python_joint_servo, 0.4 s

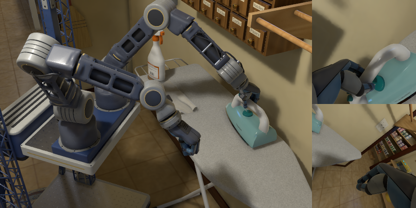R joints 82 32 85 114 126 -33 -149, 675 -240 1099, 0 0 -100, 100 -2 0, 0, tips 11 33 104, 16 41 105, 5 36 60, -8 34 54. L joints 4 34 6 96 -61 38 89, 790 218 1002, -1 9 -100, -71 -70 -5, 18, tips 13 -21 104, 17 -51 105, 3 -53 105, -11 -54 102. Torso joints 538. Camera 889 -1002 1825, -31 76 -57, 93 37 -2
right.servo_j([1.439, 0.554, 1.478, 1.986, 2.197, -0.570, -2.604])
right.gripper.move(0.000)
right.move_thumb(0.011, 0.033, 0.104)
right.move_index(0.016, 0.041, 0.105)
right.move_middle(0.005, 0.036, 0.060)
right.move_ring(-0.008, 0.034, 0.054)
left.servo_j([0.065, 0.586, 0.099, 1.667, -1.057, 0.672, 1.550])
left.gripper.move(0.018)
left.move_thumb(0.013, -0.021, 0.104)
left.move_index(0.017, -0.051, 0.105)
left.move_middle(0.003, -0.053, 0.105)
left.move_ring(-0.011, -0.054, 0.102)
torso.move(0.538)

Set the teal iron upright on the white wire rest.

right.servo_j([1.440, 0.554, 1.479, 1.988, 2.197, -0.568, -2.604])
right.move_thumb(0.012, 0.037, 0.104)
right.move_index(0.015, 0.042, 0.105)
right.move_middle(0.005, 0.036, 0.061)
left.servo_j([0.077, 0.548, 0.120, 1.655, -1.012, 0.709, 1.493])
left.gripper.move(0.004)
left.move_thumb(0.016, -0.052, 0.091)
left.move_index(0.017, -0.035, 0.098)
left.move_middle(0.003, -0.044, 0.101)
left.move_ring(-0.010, -0.049, 0.100)
